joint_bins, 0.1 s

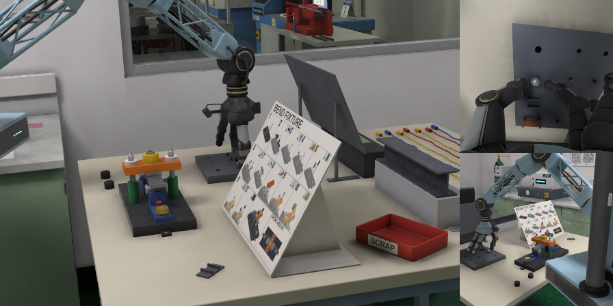R joints -5 51 27 85 -28 51 -70, 766 292 57, 0 -1 -100, -36 93 -1, 29, tips 0 -27 176, 30 124 157, 0 25 178, -30 121 160. Torso joints 473. Base. Camera 1009 -1709 642, -13 95 -27, 99 12 -4

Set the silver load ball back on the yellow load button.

128 128 128 128 128 127 128 33 128 129 128 128 128 128 128 128 128 128 128 128 128 128 128 128
